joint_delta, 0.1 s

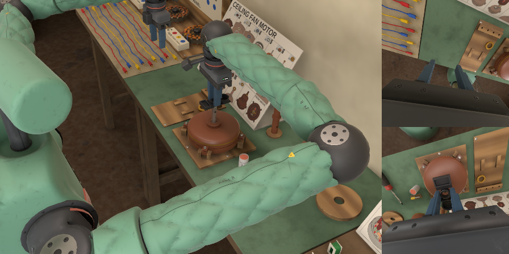R joints 109 15 -91 107 -72 88 -88, 611 155 168, 0 0 -100, 2 100 0, 24. L joints 133 80 -114 118 105 -103 42, 587 504 197, 0 -1 -100, 7 -100 1, 50. Torso joints 444. Camera 59 -757 963, 35 68 -65, 89 -46 -1

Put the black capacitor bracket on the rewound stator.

R497500489506492488503476
